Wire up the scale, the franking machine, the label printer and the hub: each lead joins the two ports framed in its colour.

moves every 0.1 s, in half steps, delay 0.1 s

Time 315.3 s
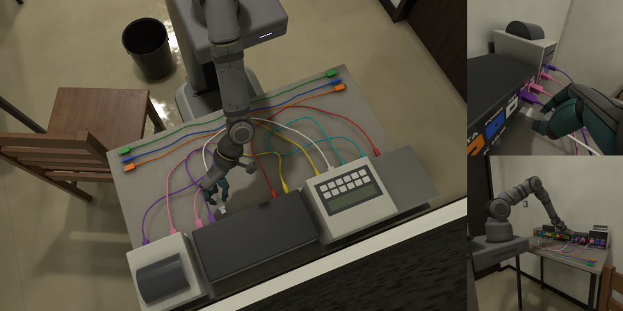C569 R479728301518586453407500464005t513527604i513551605m505537553e484631387

hold
hold
R502500488500506498500
R503502480499510494500
R505502480
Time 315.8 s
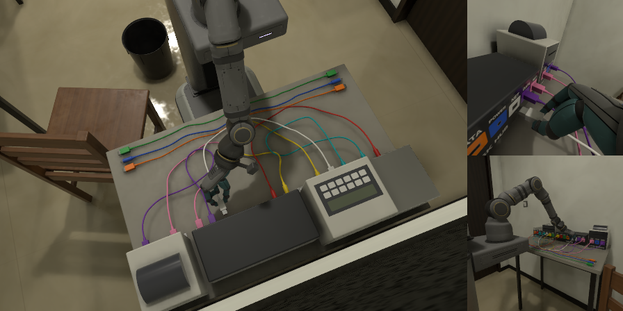C569 R479728300518586452406500465005t513527604i513551605m505537553e484633387

R504500484
R504498488500502500500
R503500490
R505500491500506500500
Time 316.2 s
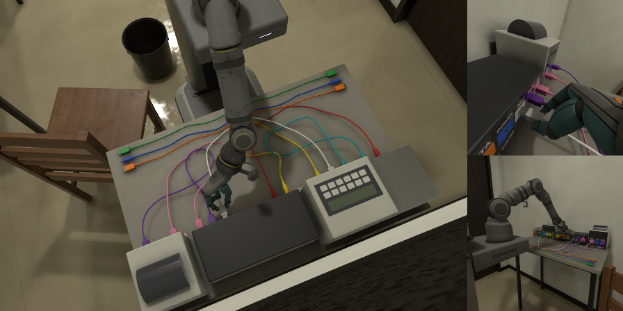C569 R480728297518586452405502468005t513527604i513551605m505537553e483634386

R507500493500510500500
R507500493500510500500t504516494i503484494
Rt505519493i504482493
Rt505522491i504479491
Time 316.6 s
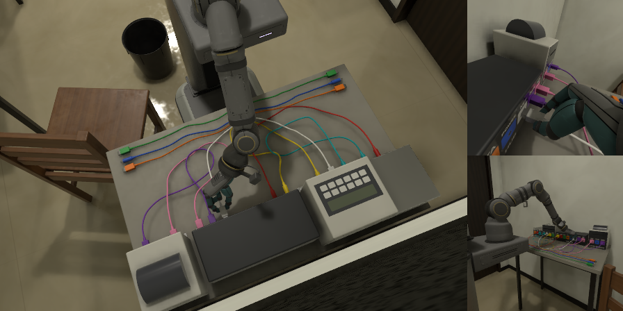C569 R480728297516586451404502473004t512528604i513552605m505537553e484636385

Rt505524490i503476489
Rt505526488i503473486
R502498498t506528487i505472486
R500498498500498500500t507532483i507469482
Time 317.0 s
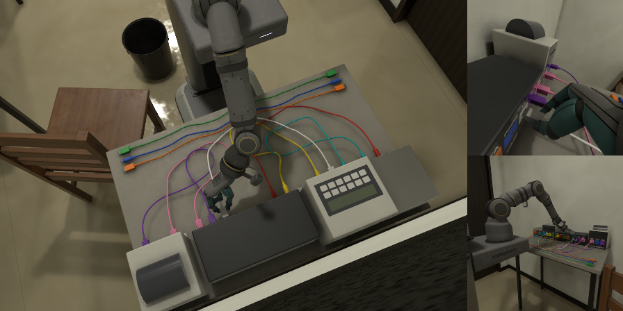C569 R481728296515586451404502473004t512528604i513551605m505537553e484636385

R503500494500494500500t507537478i508465477
R505500491500490500500t507537477i508464476
R508500487500496500500
R512500484500504500500i509464476
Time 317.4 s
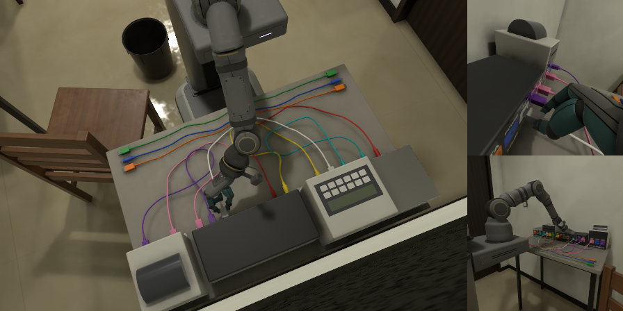C569 R481728296517586452405502470003t512529604i513552605m505537553e484636385

R515500482498510500500
R517500480498512498500
R517500478498508498500
R518502476500504498500t509535479
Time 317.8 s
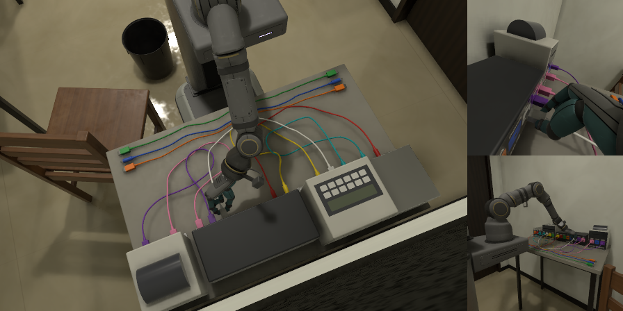C569 R481728295514586450403502476001t509531602i513553605m505537553e484639383

hold
hold
hold
R503500496490492499500t508526487i506468484
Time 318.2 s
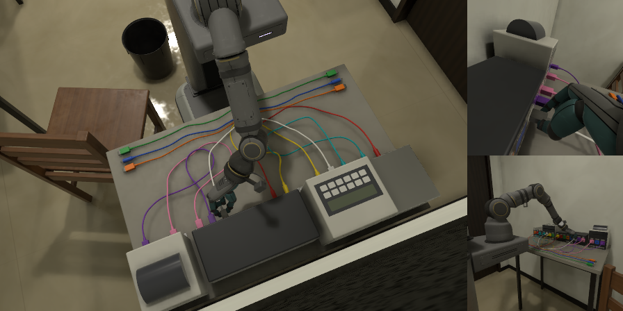C569 R482728294513586451402502478001t507532602i513554605m505537553e485640383

R495498503480486497500t503510497i502488497
R492496511475482494500t500499500i500501500e523470520
R494490515477480495500i500501500e523470522
R502482529484478496500t500499499i500502499
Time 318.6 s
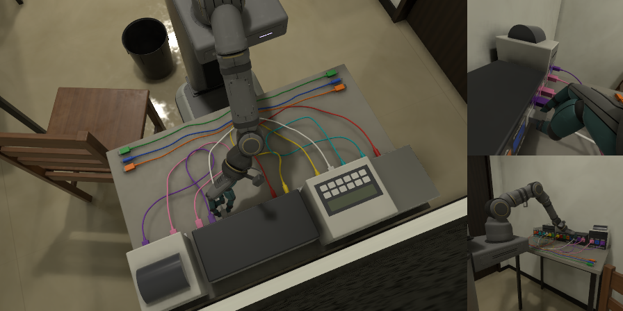C569 R482728294518580443404501470004t507530603i512556606m505537553e488635386

R514476544492474497500t500499499
R528470561498468498500
R542472573500462498500
R555476581500456500500t502496502i500499501m500499504
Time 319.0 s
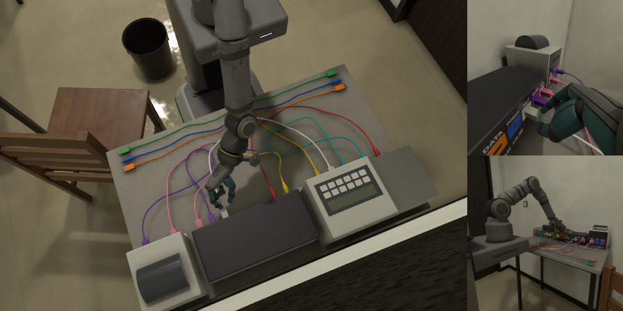C569 R485723302530576443411501455006t507529602i513557605m505537553e487626392

R565486584498454500500t504496502m500499506
R571492583498454500500t504496502i500498500m500500507
R573496583500456498500t503498501m500500505
R575496581500456498500m500500503
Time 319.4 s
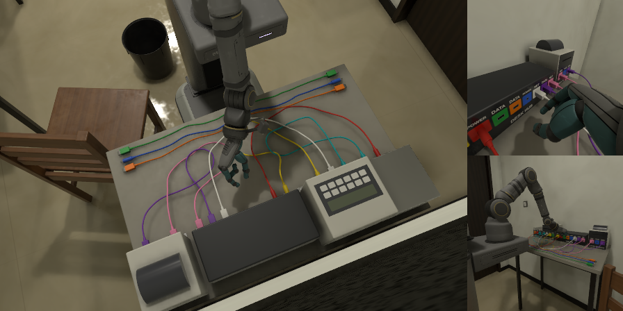C569 R495721316542576451424500435009t510525604i513556606m505536559e484620397

R577496582500454498500t501499500m500500502
R575496581500454498500
R577496582500454498500
R576496578500456498500
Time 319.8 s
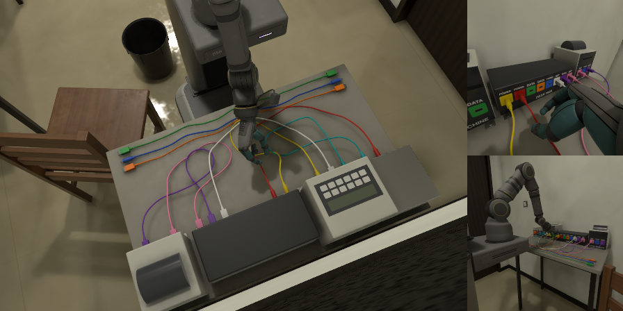C569 R511720333556576466447501415010t512523604i513555605m506536562e481615402

R578498576500456498500
R580498574500456498500
R580498574500456498500
R582502574500456498500
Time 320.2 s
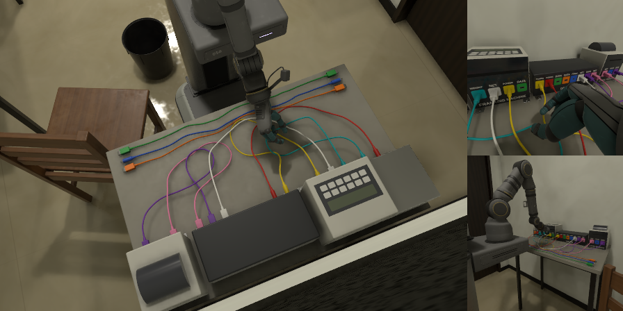C569 R523720345563575480468501405010t512523604i513555605m506536562e481614404

R582506574500454498500
R584512577500454498500
R584518579500456498500
R581526584500456498500
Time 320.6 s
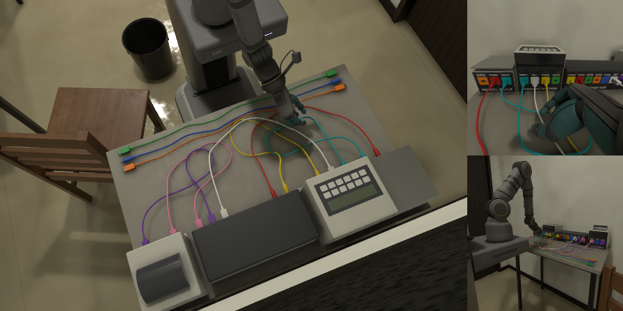C569 R540721361566575500499501400010t512523604i513555605m506536562e484615403

R574530587500458500500
R564532586500460498500
R555532581500464498500
R543530565500472498500
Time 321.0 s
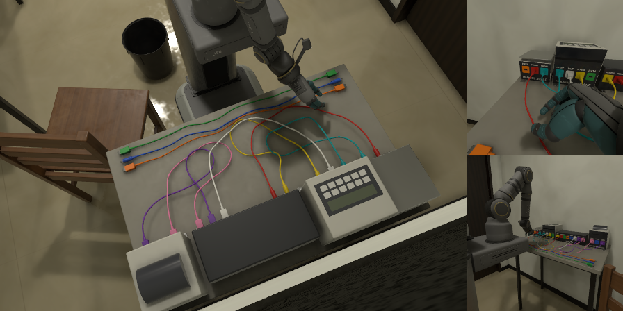C569 R552726375565575514521500402010t512523604i513555605m506536562e488619400

R534524547500480500500
R520514527500488500500
hold
hold
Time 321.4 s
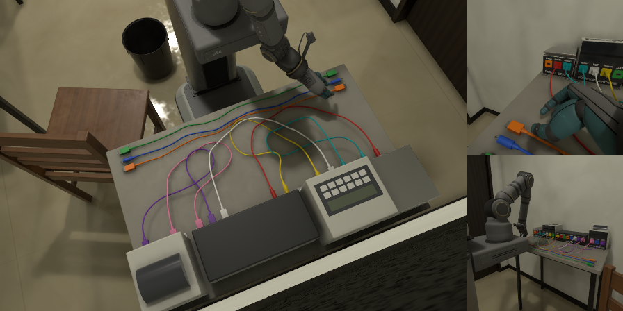C569 R559730386563574524535500406010t512523604i513555605m506536562e493623396

hold
hold
R510506503
R521514509500502500500
R532524515500504500500
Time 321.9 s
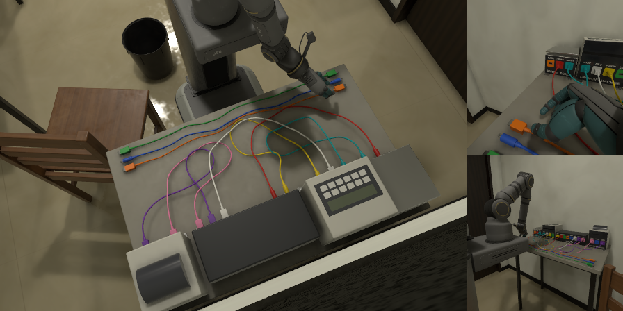C569 R560731386563574524536500407010t512523604i513555605m506536562e494625396

R536530517500506500500
R528532514
R517532507
R506526501
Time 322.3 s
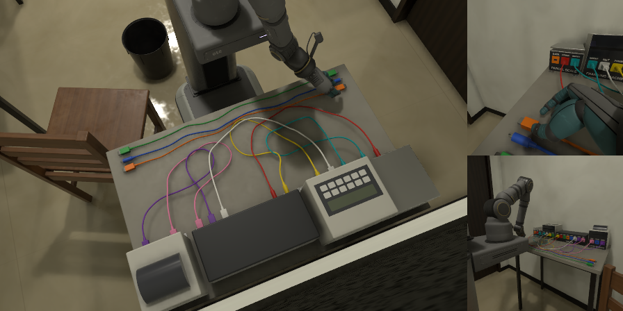C569 R565736389563574522533500406010t512523604i513555605m506536562e501630394

R500518500
hold
R500502500
hold
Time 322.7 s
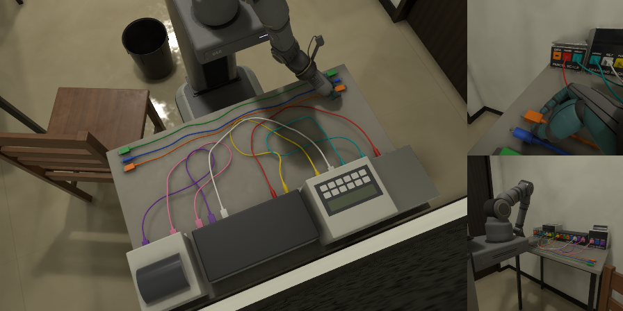C569 R566739389563574522533500406010t513523604i513555605m506536562e502633393

Rt500504500i500496500
hold
Ri501496500
Rt499499500i500499500
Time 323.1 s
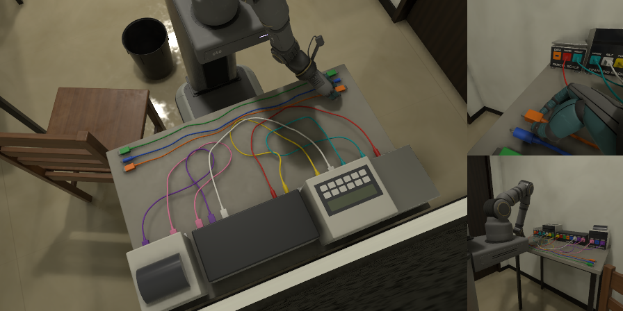C569 R566739389563574522533500406007t513525604i513553605m506536562e502633393

Rt500503499i501495499
Rt500507498i501492497m500500498
Rt500510497i501490496m500500497
Ri501491497
